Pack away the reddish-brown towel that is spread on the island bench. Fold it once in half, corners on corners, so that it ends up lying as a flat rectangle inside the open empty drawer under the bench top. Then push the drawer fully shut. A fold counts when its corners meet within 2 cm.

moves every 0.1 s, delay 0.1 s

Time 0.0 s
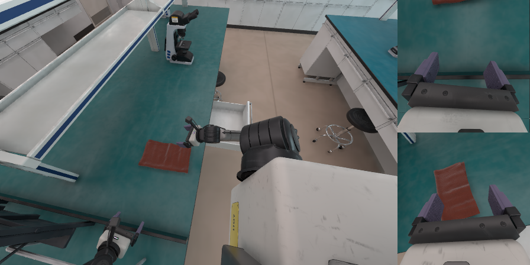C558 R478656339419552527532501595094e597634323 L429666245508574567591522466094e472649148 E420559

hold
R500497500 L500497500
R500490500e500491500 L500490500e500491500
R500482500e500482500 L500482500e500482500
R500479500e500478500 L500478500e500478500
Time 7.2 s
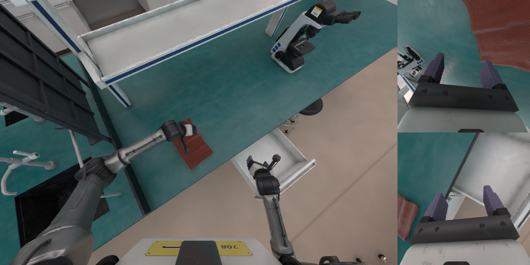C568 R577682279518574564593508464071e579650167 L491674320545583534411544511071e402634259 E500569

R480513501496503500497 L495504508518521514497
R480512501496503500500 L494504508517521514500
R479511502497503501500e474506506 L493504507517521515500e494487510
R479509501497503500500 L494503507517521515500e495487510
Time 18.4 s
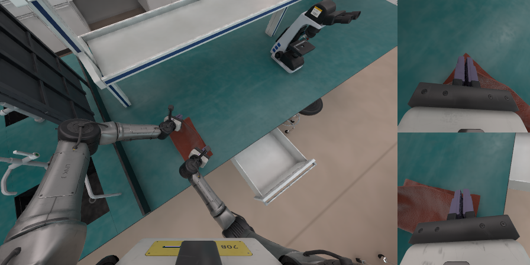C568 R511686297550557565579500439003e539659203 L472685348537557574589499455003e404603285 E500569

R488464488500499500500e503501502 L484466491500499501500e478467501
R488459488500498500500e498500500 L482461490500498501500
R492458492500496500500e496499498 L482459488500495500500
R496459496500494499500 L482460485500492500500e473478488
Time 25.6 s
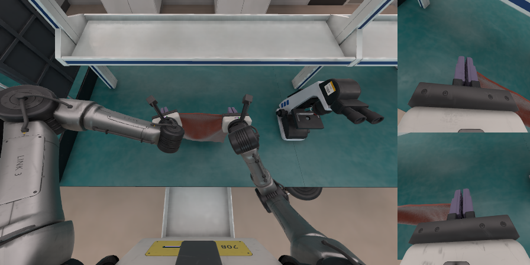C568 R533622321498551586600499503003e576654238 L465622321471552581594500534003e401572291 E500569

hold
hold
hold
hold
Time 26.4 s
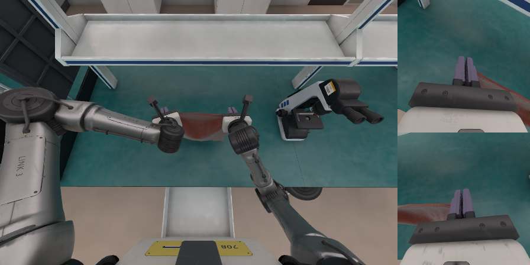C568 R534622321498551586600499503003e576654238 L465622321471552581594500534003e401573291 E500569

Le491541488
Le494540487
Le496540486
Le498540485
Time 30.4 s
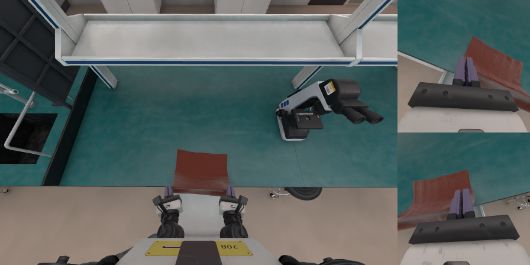C568 R536666244512554583599500486003e589637151 L466666244479554581597500526003e404645170 E500569

R500504454 L500504454499500500500e489481477
R500504456499501500500e515476485 L500504456
R500504458e523484498 L500504458
R500503460499500500500e526491507 L500504459
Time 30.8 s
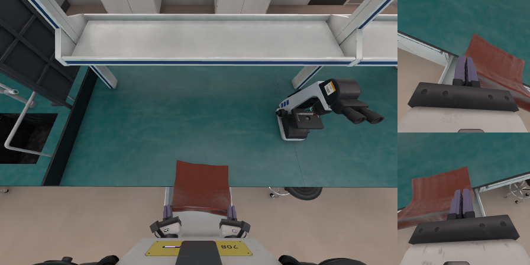C568 R535668224512555583599500485003e594624140 L466668224479555581597500525003e400637160 E500569

R500504460e524494510 L500503460499500500500e493485486
R500504463e517495507 L500503463e493489492
R500503468e513497507 L500503467
R500502475e509500506 L500502475
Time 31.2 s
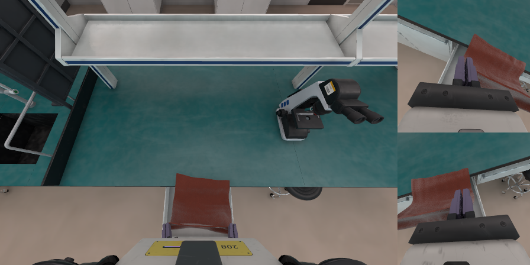C568 R535669207512555582599500486003e604621143 L466669208479555581597500525003e397631154 E500569

R501502483 L500501483
R500501492 L499501491
R500500497
L500500500
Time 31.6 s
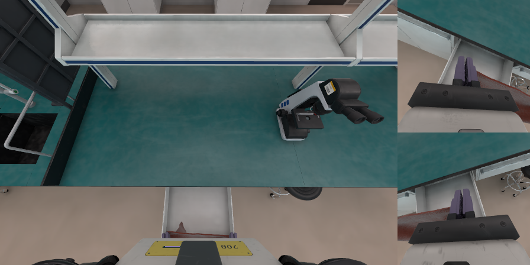C568 R535669201512555582599500486003e606620144 L466669201479556580597500525003e396628151 E500569

hold
hold
hold
hold
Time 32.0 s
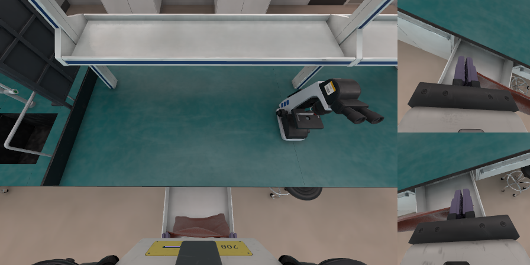C568 R536669201512556582599500486003e606620144 L466669201479556580597500525003e396628151 E500569

hold
hold
hold
hold
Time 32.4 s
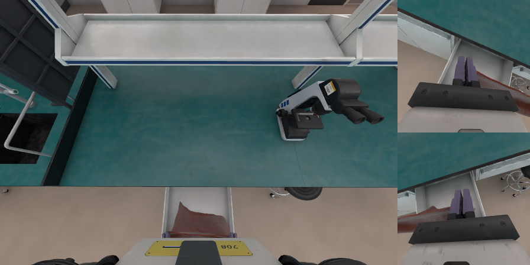C568 R536669201512556582599500486003e606620144 L466669201479556580597500525003e396628151 E500569

hold
hold
hold
hold
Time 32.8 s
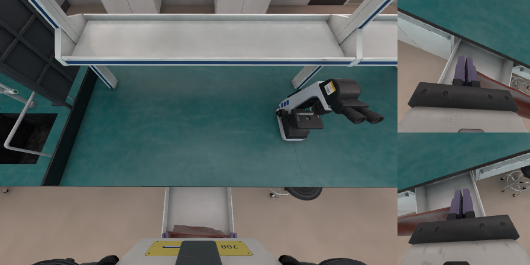C568 R536669201512556582599500486003e606620144 L466669201479556580597500525003e396628151 E500569

hold
hold
hold
hold
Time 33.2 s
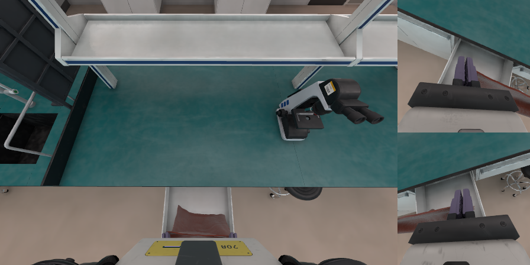C568 R536669201512556582599500486003e606620144 L466669201479556580597500525003e396628151 E500569

hold
hold
hold
hold
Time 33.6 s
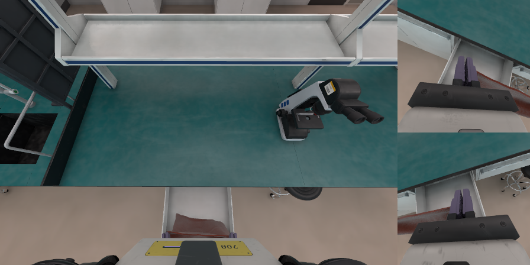C568 R536669201512556582599500486003e606620144 L466669201479556580597500525003e396628151 E500569

hold
hold
hold
R500500504 L500500504
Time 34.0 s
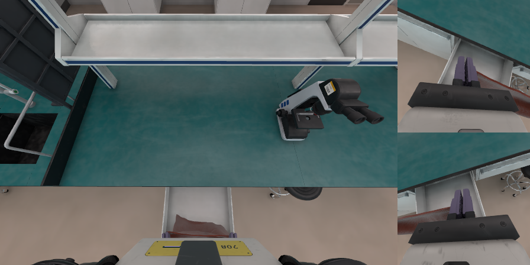C568 R536669201512556582599500486003e606620144 L466669201479556580597500525003e396628151 E500569

R500500509 L500500509
R500500517 L499500517
R501500523 L499500523
R501500529 L499500529499500500500
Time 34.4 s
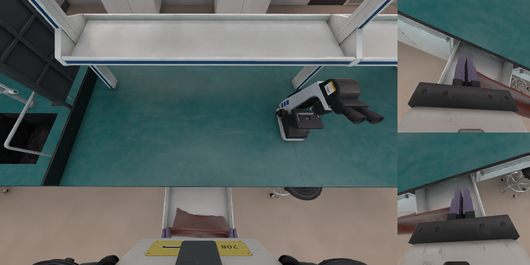C568 R536669206512556582599500486003e606621145 L466669206479556580597500525003e396630152 E500569

R501500533499500500500 L499499533
R501500535 L500499534
R501500533 L499500533e502514517
R501500529 L499501530
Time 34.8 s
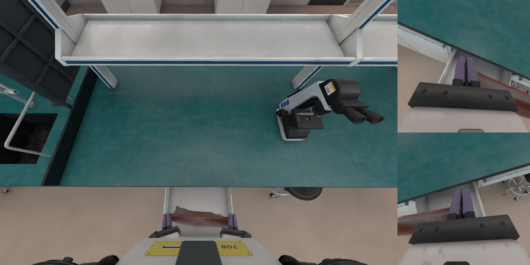C568 R536670220512556582599500486003e604627149 L466669220479556580597500525003e398634157 E500569

R500501526499501500500e497515515 L499501527499500499500
R500503522e497513514 L500503521
R500505518499500500500e497510510 L500505518
R500510512 L500510512
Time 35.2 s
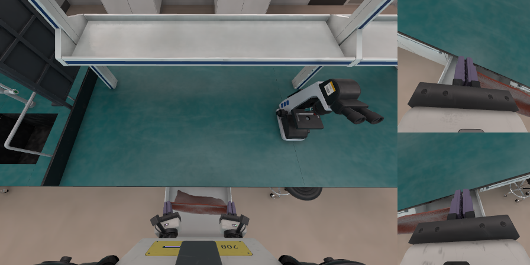C568 R536671230512557581599500485003e603633155 L465671231479557579597500526003e399639163 E500569

R500514507 L500514507499500500500
R501519500499500500500 L500518500
R501523492 L500522493499500500500
R500525484499500501500 L500526484499500500500
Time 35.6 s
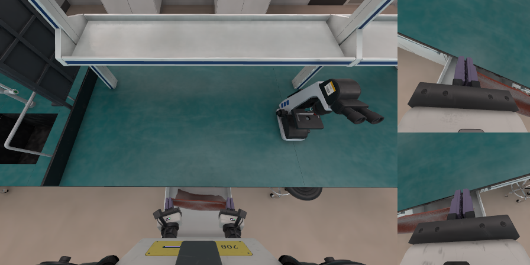C568 R536677232512558581599500486003e602635158 L465677233479558579597500526003e399641166 E500569

R500527477498500501500 L500528477498500500500
R500528473497500500500 L500528472498500499500
R500529470 L500528470498500499500
R500529468498500500500 L499529469497500500500
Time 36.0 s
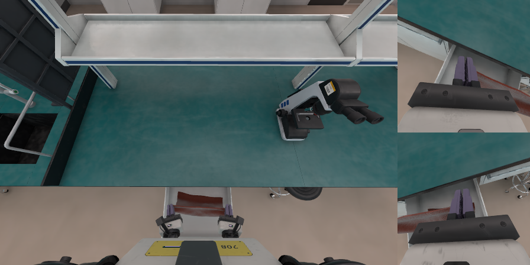C568 R536689223511560579599500486003e602634155 L465689223480560578597500526003e400640163 E500569

R500528468498500500500 L499529469
R500527468497501500500 L500528468498500499500
R500527468 L500527467498500499500e504499495
R500527467498500501500 L499526467498500500500
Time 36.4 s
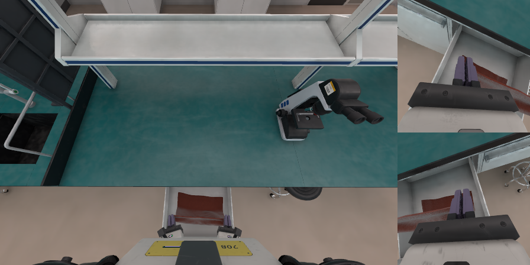C568 R536701209512562577599500485003e599633152 L465701209480562576597500526003e401638160 E500569

R501525468498500501500 L500525468498500500500
R501522471498500500500 L501523470498500499500
R500519475498500500500 L500519475
R499514482 L499514483499500500500
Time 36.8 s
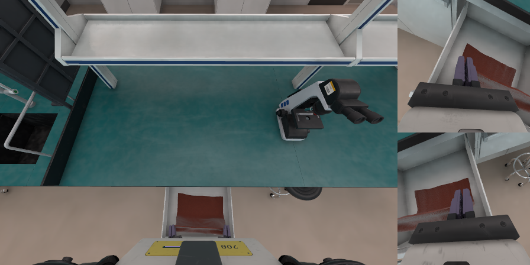C568 R536711196511564576599500485003e596633150 L465711196481564575597500525003e404638157 E500569

R500509488 L500509489
R500505494 L500504494499500500500
hold
hold
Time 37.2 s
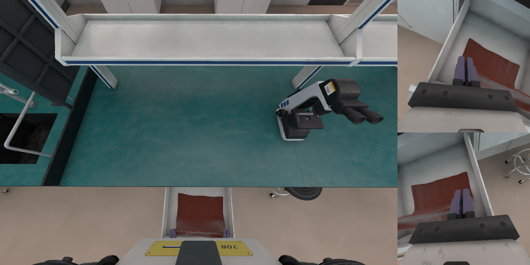C568 R536715191511564576599500485003e594633149 L465715192481564574597500525003e406639156 E500569

hold
hold
hold
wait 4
R501502503500501500500 L500503504
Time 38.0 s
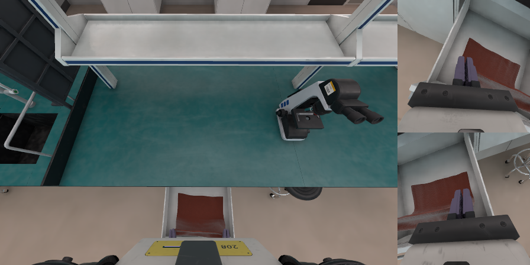C568 R536715191511564576599500485003e594633149 L465715192481565574597500525003e406638156 E500569

R501506507500503500500 L500507509500501500500
R501511514500505500500 L500512517500502500500
R501516519499507500500 L499516523500502500500
R502520523499509500500 L499520528500503500500
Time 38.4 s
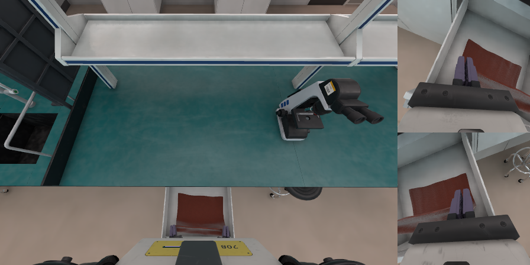C568 R536718195515564575598500481003e592635150 L465718197482565574597500524003e407640158 E500569

R502523526500510499500 L499523531500503500500
R502525527500509499500 L499525532500503500500
R502525526500507500500 L499526531500502500500
R503526525500505500500 L500526529500502500500
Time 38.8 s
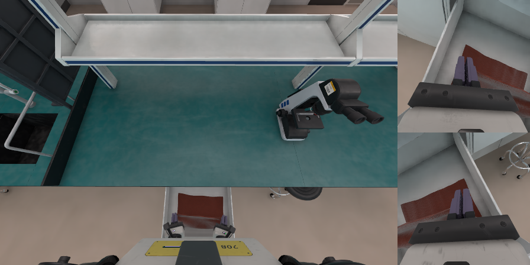C568 R537728206525564572595500468003e584642155 L465728210485564575598500520003e409645166 E500569

R503526524500504500500 L501526526
R502527524 L501527525501501501500
R502527523501501499500 L501527523501500501500
R502526521 L502526521
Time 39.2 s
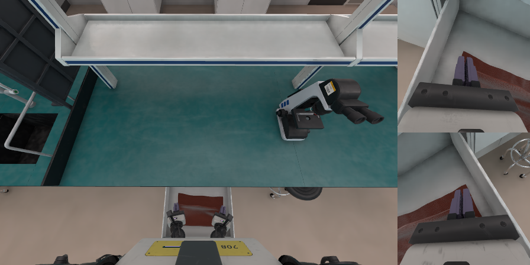C568 R538740217528564572593500464003e578649163 L465740221486563576598500518003e414651174 E500569

R501525519 L501525520501500500500
R501523517501500500500 L501524518
R502521516501500499500 L502521515501500500500
R502518512501500499500 L501518511501500500500
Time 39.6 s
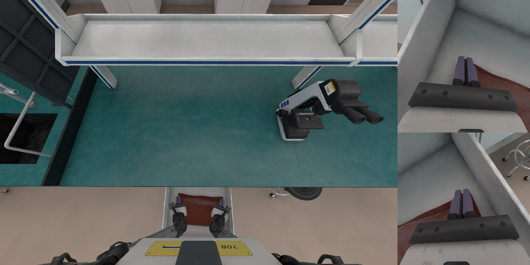C568 R539750225528562573593500464003e571654173 L466750229486562577598500518003e423656183 E500569

R501515509 L500515508501500501500
R500510505501501500500 L500510506
R500506503 L501506503
R500503501500500499500 L500503501500500500500
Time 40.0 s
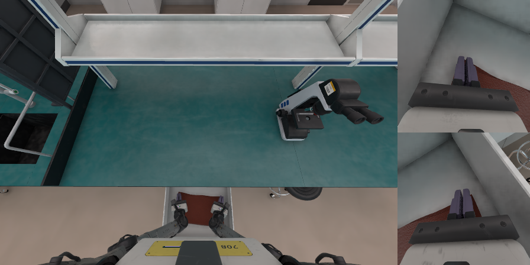C568 R539756229529561574593500463003e566657180 L466756233486561578598500518003e430659188 E500569

hold
L500500500
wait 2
L500500502
R500500501 L500500503
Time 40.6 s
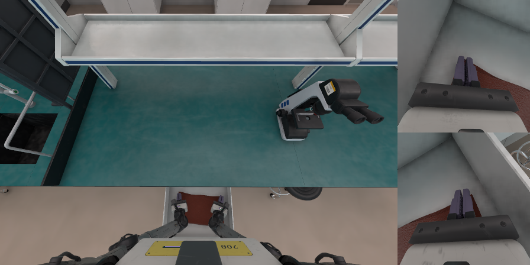C568 R539756229529561574593499464003e565658181 L466756233486561578598500518003e431659189 E500569

R500501502 L500501505
R501501503 L499501506
L500500506
R500500502 L500500504
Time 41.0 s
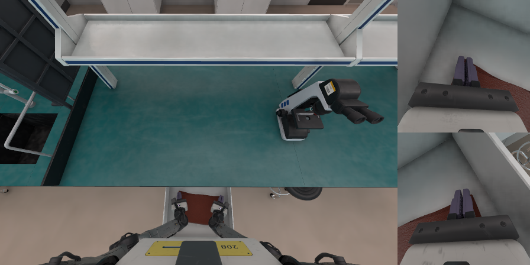C568 R539756229529561574593499464003e564658182 L466757235486561578598500518003e431659190 E500569

R500501501
hold
hold
hold
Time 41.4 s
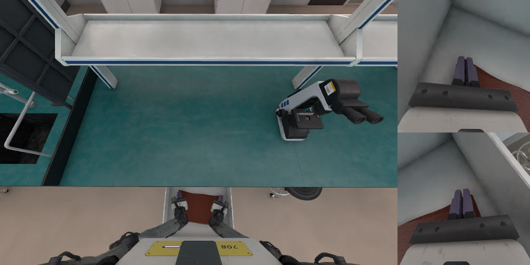C568 R539757230529561574593499464003e564658182 L466757236486561578598500518003e431659190 E500569

R500496498 L499496499
R500491496 L499491497
R500484493 L498485493
R500478490500500501500 L498479491500501500500
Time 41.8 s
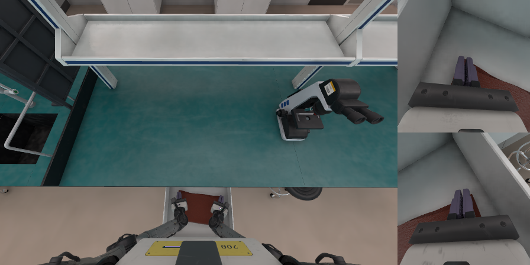C568 R539754229529561574593499464003e566657180 L466754235486561578598500518003e429659189 E500569

R499472486499500501500 L499472489499501500500
R499468483 L498468487e471489483
R498467480499501500500e521486476 L498466485499500500500
R498467480499501501500e519485477 L499467486499501500500
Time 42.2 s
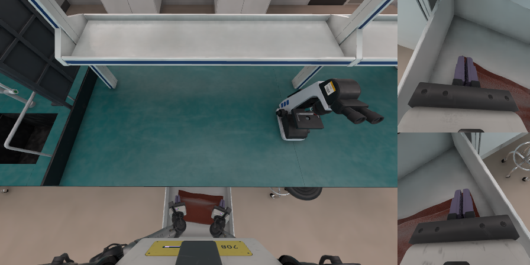C568 R538742222528562573593500464003e574652170 L466742230487562577599500517003e418655181 E500569

R498470481499500501500 L499470488499501500500
R499475483499500500500 L499475489499500500500
R499482488 L499482492
R499488492 L500488495500500500500
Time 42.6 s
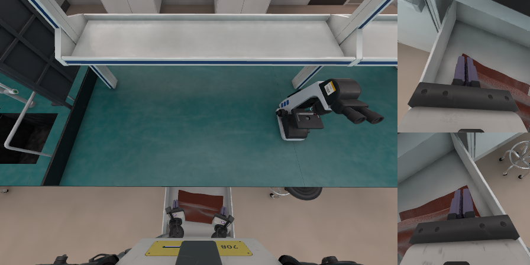C568 R537730215528564572593500464003e581646161 L465730224487564576599500517003e409650175 E500569

R500494497 L499495498500500500500
hold
L500500501
hold
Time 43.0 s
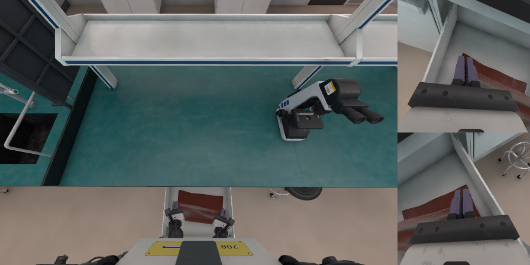C568 R537728213528564572593500464003e582645158 L465728223487564576599500517003e407648174 E500569

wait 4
R500503502 L500503502
R501506504 L501506505
R502511509 L501510509
R502515513 L502514511501500500500
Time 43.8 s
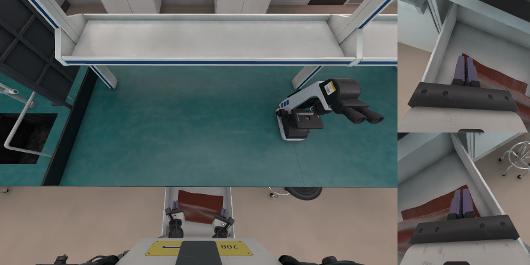C568 R537729214528564572593500464003e582645159 L465729224487564576599500517003e408649174 E500569

R502520516 L502520513
R502524515 L502523515
R502525515501500499500 L501525514501500500500
R502525515 L502525512
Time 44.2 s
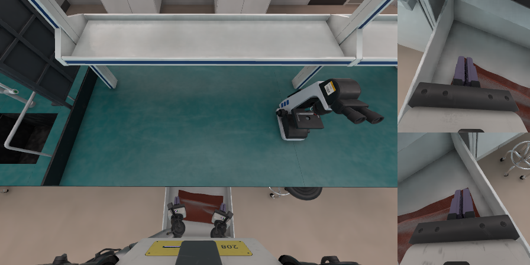C568 R538737220528564572593500464003e579649165 L466737230487563577599500517003e413653179 E500569

R501524514 L501524511501500501500
R502523512501501500500 L502523511501500501500
R502522511 L502522510501500500500
R501520510501500499500 L501520508501500500500
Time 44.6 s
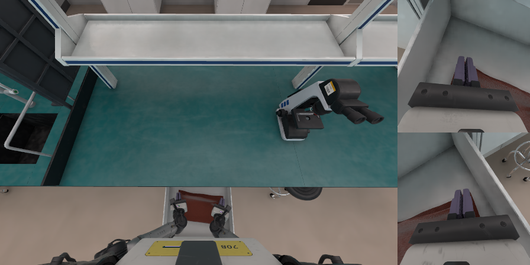C568 R539748226529562573593500464003e572654174 L467747235487561578599500517003e422657185 E500569

R501517508 L500517507
R500514505 L500514505
R501510503 L500510503
R500506502 L500506501
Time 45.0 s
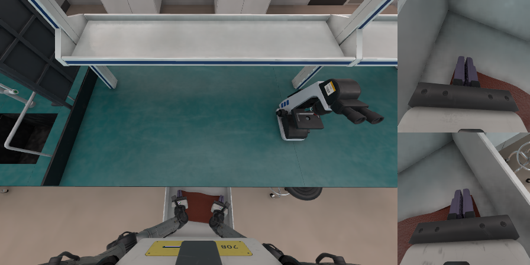C568 R539755230529561574593500464003e566657181 L467755238487560579599500516003e429659191 E500569

R500503500500500500500
L500501500
hold
hold
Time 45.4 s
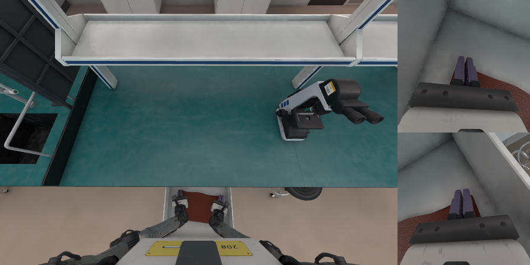C568 R539757230529561574593500464003e565658183 L467757239487561579599500516003e431659192 E500569

R501500500500500500510 L500500500501500500510
R502500500500500500522 L499500500501500500522
R503500500 L498500500
R503500500500501500530 L497500501500500500530
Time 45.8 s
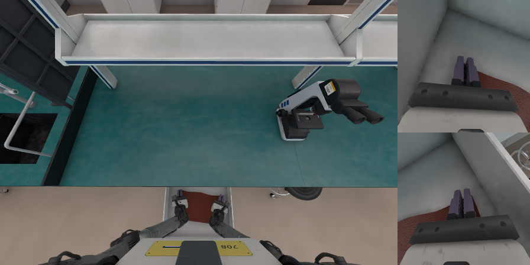C568 R540757230528561574593500464010e565658183 L467757239487560579599500516010e431659192 E500569

R503500499 L496500501
R504500499 L495500500
R505500499 L495500500
R505499500 L496500500
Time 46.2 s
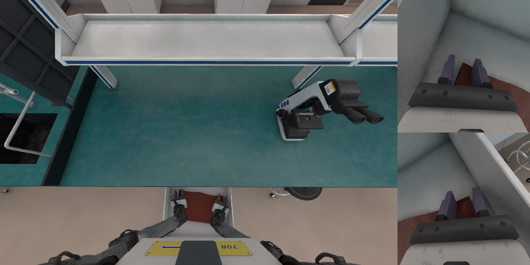C568 R542757230529561574593500463035e566658182 L465757239487560579599499516036e430659192 E500569

R503497500 L497497501
R501494499 L499494500
R498490496 L501489496
R497485491 L503485492
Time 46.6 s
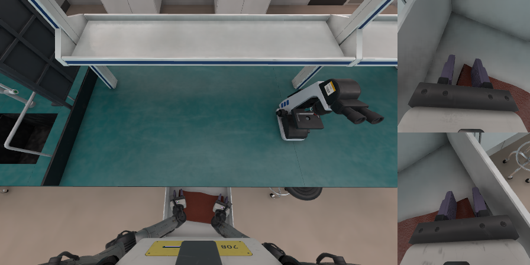C568 R542755230529561574593500463035e569657181 L464755239487560579599500516036e427659191 E500569

R495479485 L505480485
R493476479 L507477480
R492477477 L508477476
R492481477 L508480477
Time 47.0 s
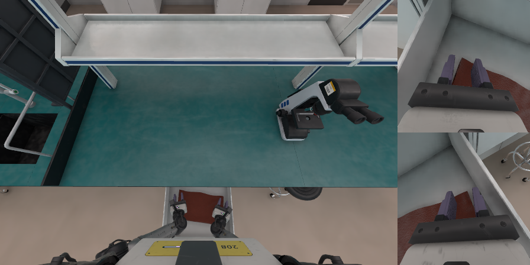C568 R540746223529561574593500463035e573654173 L467746232487560579599500517036e422656184 E500569

R493486483 L507485483
R496491489 L505491489
R498495496 L502496495
hold
